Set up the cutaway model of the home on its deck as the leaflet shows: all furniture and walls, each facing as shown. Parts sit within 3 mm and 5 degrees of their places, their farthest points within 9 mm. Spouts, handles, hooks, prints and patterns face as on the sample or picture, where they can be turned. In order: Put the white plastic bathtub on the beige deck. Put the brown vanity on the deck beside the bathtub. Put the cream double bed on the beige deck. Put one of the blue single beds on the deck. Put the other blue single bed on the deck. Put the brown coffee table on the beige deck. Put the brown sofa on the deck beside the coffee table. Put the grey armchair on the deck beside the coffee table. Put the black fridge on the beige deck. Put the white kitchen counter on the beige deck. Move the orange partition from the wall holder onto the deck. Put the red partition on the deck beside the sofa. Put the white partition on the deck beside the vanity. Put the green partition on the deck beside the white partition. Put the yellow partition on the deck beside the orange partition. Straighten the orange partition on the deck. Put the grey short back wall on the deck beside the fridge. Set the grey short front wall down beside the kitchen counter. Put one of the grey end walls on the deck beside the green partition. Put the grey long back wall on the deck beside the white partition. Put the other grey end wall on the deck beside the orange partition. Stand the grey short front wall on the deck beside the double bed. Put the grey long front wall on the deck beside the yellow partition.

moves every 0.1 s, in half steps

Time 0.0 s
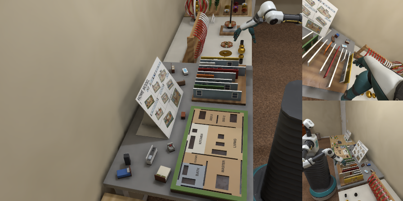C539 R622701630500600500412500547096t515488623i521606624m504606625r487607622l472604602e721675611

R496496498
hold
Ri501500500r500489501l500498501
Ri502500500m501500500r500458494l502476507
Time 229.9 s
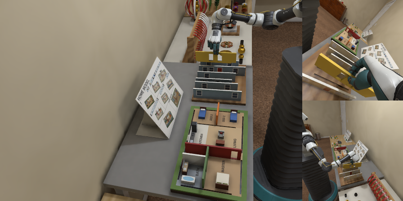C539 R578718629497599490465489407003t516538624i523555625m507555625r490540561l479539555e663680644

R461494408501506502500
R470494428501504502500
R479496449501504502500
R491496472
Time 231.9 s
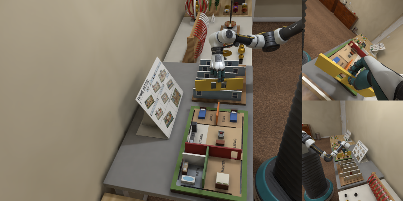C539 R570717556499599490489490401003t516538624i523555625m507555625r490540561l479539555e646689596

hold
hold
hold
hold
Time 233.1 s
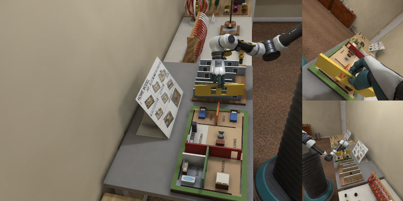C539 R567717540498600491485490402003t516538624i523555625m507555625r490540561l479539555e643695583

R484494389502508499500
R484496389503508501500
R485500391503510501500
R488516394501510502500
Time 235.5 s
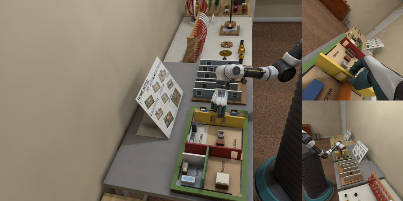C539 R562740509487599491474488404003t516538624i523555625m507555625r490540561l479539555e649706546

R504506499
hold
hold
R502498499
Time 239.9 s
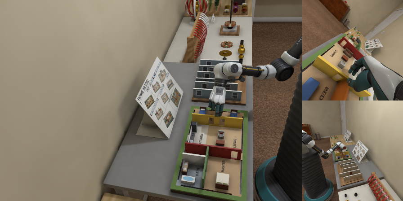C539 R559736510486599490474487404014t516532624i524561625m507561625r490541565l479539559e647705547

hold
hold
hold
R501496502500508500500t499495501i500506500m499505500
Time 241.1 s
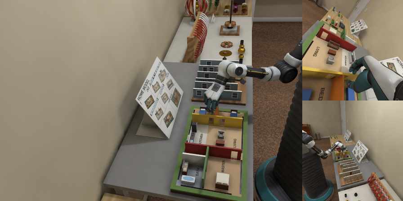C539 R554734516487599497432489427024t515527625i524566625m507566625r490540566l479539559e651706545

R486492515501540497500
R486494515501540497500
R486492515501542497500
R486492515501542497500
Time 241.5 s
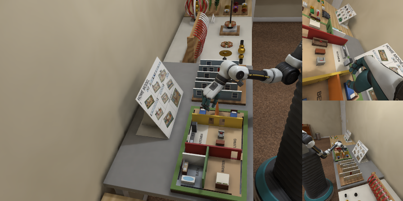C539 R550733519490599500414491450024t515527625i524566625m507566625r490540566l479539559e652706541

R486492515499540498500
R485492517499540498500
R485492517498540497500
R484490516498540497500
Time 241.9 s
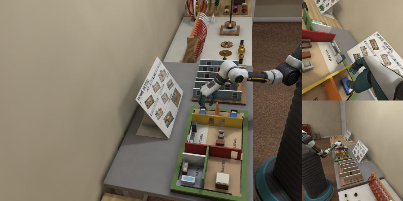C539 R547733523492600501403492476024t515527625i524566625m507566625r490540566l479539559e651706538

R484492516499540498500
R486492515499542498500
R486492515499542498500
R486490515499540498500
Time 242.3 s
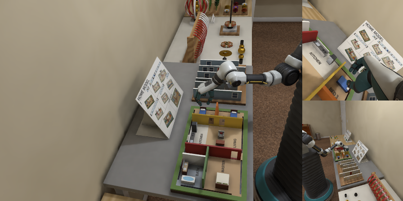C539 R544732526494600502400494505024t515527625i524566625m507566625r490540566l479539559e648703535

R489492515497536499500
R489492512497530499500
R494494509499522498500
R498496504
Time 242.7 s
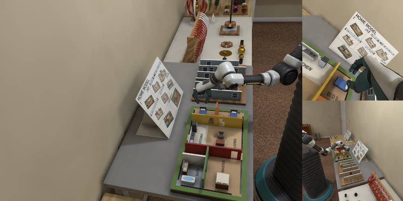C539 R541731529495600501403495525024t515527625i524566625m507566625r490540566l479539559e645701533

hold
hold
hold
B497503499
B488509498
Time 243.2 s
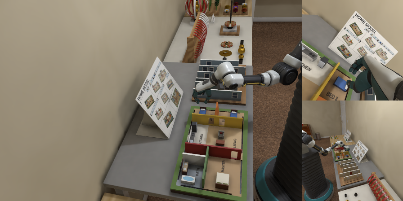C539 R541731529495600501403495525024t515527625i524566625m507566625r490540566l479539559e645701533

B476517496
B468523494
B466525493
B471522495
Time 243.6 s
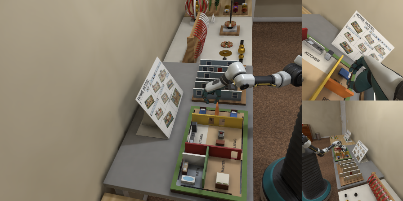C539 R556730526495600501404495526024t515527625i524566625m507566625r490540566l479539559e660702528

B481514497
hold
hold
hold
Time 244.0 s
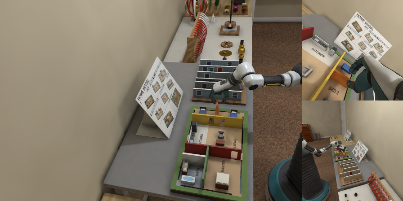C539 R562731525495600502404495527024t515527625i524566625m507566625r490540566l479539559e664701527

hold
hold
hold
hold
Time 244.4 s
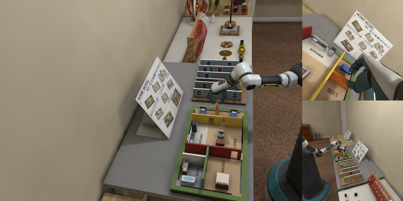C539 R561731525495600501404495527024t515527625i524566625m507566625r490540566l479539559e665701527

hold
hold
hold
R502516499
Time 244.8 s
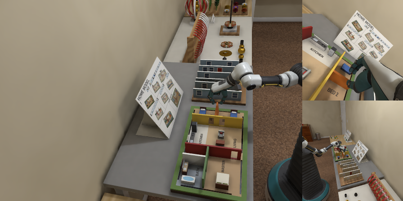C539 R561731525495600501404495527024t515527625i524566625m507566625r490540566l479539559e664701527

R502534496499502498500
R505548497
R503544498
R502538499
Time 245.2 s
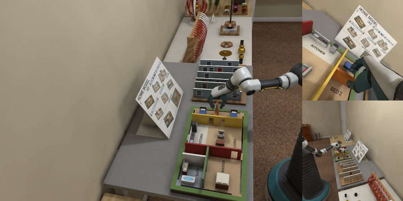C539 R561740525496600501404496527024t515527625i524566625m507566625r490540566l479539559e665702527

R502524499
R502510499
hold
hold
hold
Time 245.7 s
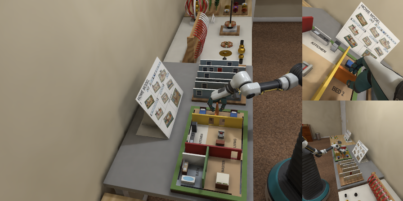C539 R561744525496600501404496527024t515527625i524566625m507566625r490540566l479539559e666702528

hold
Rt500506500i500496500m500495500
hold
Rt500506500i500495500m500494500
Rt500505500i500495500m500494500
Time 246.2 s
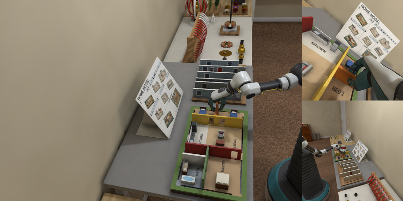C539 R561744525496600501404496527013t515533625i524561625m507560626r490540566l479539559e666702528

R506496498502500503500t500505500i500495500m500495500
R508496497503500508500i500495500
R509498496504500512500t501507498i499497499m499496498
R509496496504500512500t501513495i499495498m499494497r500500497l500500497
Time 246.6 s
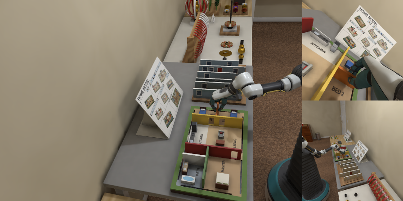C539 R562744524490599503404490527005t515537624i523557625m506557625r490540565l479539559e668703527

R508496497m499494497l501500497
Rt501511496i499495498m500493497r500500497
R502496499t501513496i499494498m500492497r500500497l501501498
Rt501514495l500500498
Rr500500497l500500498
Rt501512496i499495498m499493497r500500497l500500498
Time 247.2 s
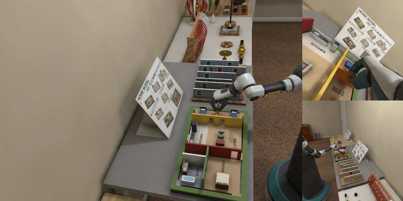C539 R562744524489599503405488527003t515538624i524557625m506556626r490540560l479540555e670704527

R502500499t501511496m499494497l500501498
R502502499t501510497i499496499r500501498l500501498
Rt501509497l500501498
Rt501510497r499501498
R503498498m500495498r499501499l500501499
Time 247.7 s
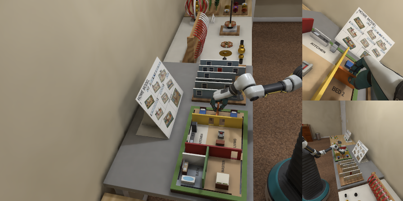C539 R562744524488599503405488527004t515538624i523557625m506556625r490541557l478541551e670704527

R503496498
Rt501509497r500502499
Ri500497499
Rt500508498m500496498
Rt500507498
Rt500505498i499498499m500497498
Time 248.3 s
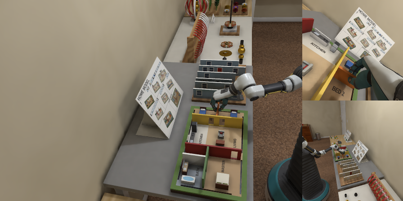C539 R562744524489599503405488527004t515537624i524557625m506556625r490543556l478542551e670704527

Rt500502500i500499500m500499500
Rt500499500i500501500m500501500
Rt500497500i500503500m500503500
Rt500495500i500505500m500505500
Rt500496500
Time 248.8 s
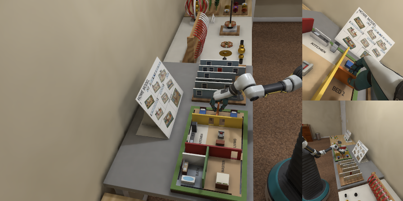C539 R562744524489599503405488527013t514533625i524561625m506561625r490543556l478542551e670704527

Rm500503500r500498504l500499503
Rr500499503
R502494499r500498507l501498506
R502478499l500499503
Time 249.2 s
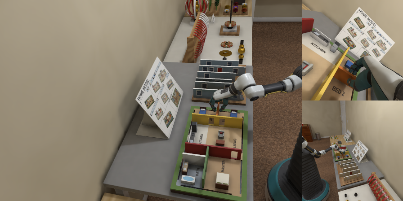C539 R562743524489599503405488527016t515532624i524562625m506563625r490541562l478540556e670704527

R502460503500498500500r500500504l500500503
R510448522500488500500r500500502l500500502
R522450546500476500500r500500502
R533468565500468500500
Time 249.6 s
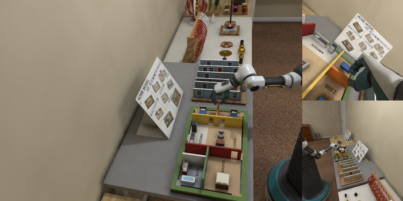C539 R565734530488599502402488517016t515532624i524562625m506563625r490541565l478540558e671706531

R536486573500462500500l501500501
R536496577500460500500r500500501
R536498577500460500500
R535498575500460500500l500499501
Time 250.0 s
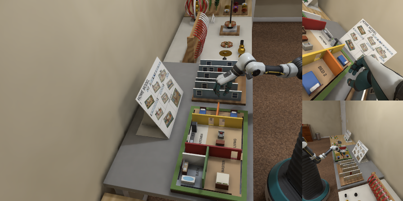C539 R572734546488599499401488489016t515532624i524562625m506563625r490541566l479540559e677709553

R536498573500460500500
R536498573500460500500
R534500574497460499500
R535500575497460499500
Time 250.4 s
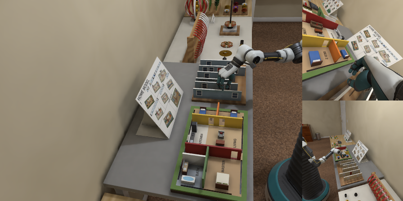C539 R579735562489599496409488461016t515532624i524562625m506563625r490541566l479539560e683703581

R535500575499460498500
R535500575500460500500
R534500574499460498500
R535500575499460498500
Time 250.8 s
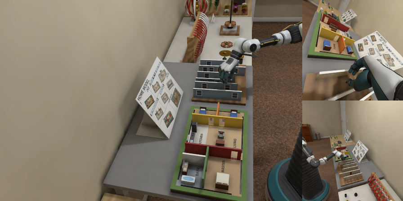C539 R586735577491599493423488437016t515532624i524562625m506563625r490541566l479539560e687686605

R534498574499460498500
R534498574500460500500
R533498572500460500500
R535500575499460498500
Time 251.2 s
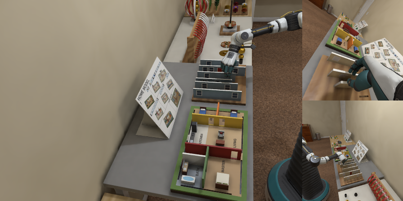C539 R593736593493599491444489418016t515532624i524562625m506563625r490541566l479539560e685671615

R533498572497460499500
R532498570498462501500
R531498566500464500500
R526500552502470499500
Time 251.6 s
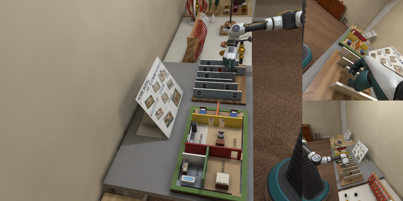C539 R599736608495599488467487407016t515532624i524562625m506563625r490541566l479539560e680669614

R521500537502478499500
R513498515502488499500
R508496504
R503496498500498500500
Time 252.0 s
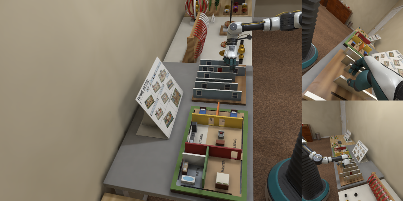C539 R601736612497599488474488404016t515532624i524562625m506563625r490541566l479539560e677670612

hold
hold
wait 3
R501496494
hold
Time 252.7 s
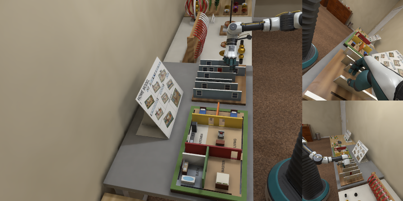C539 R601736612497599488474488404016t515532624i524562625m506563625r490541566l479539560e676670612

R502496496
hold
hold
B503498500
B512493500
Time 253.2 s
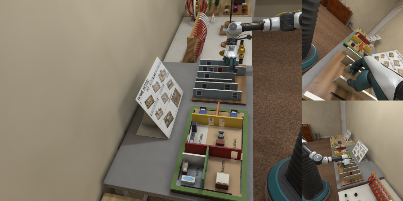C539 R600736612496599488474488404016t515532624i524562625m506563625r490541566l479539560e676670612

B524487500
B533482500
B536480500
B531483501
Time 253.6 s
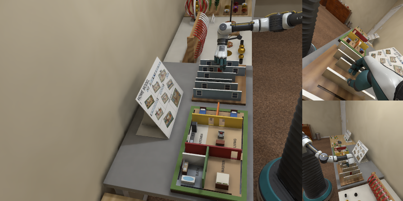C539 R584737616497599488474487404016t515532624i524562625m506563625r490541566l479539560e661671615

B520489501
B508495500
hold
hold
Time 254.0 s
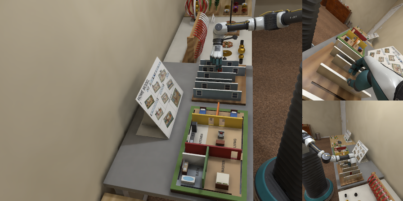C539 R582736617497599488475488404016t515532624i524562625m506563625r490541566l479539560e658669618

hold
hold
hold
hold
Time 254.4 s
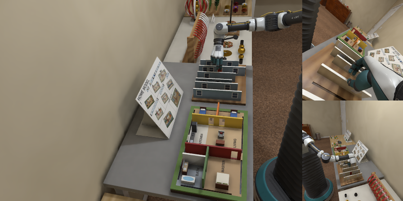C539 R581736617497599488474488404016t515532624i524562625m506563625r490541566l479539560e657670617

hold
hold
R509510496
R510528498
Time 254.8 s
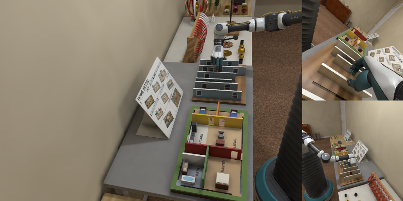C539 R582738616497599488474488404016t515532624i524562625m506563625r490541566l479539560e657671617

R508540497
R503536498
R502528496502500499500
R502518496
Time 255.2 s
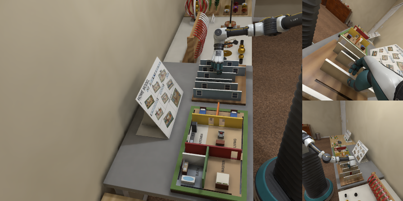C539 R582746617497599488474488404016t515532624i524562625m506563625r490541566l479539560e654675613

R502508496
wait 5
R502494499
hold
hold
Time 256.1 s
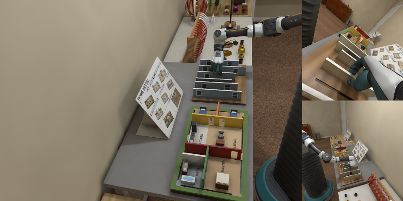C539 R582747617497599489474488404016t515532624i524562625m506563625r490541566l479539560e653676612

hold
Rt500505500i500495500m500495500
R502496496
Rt500505500i500495500m500495500
Rt501505499i499497499m500498499
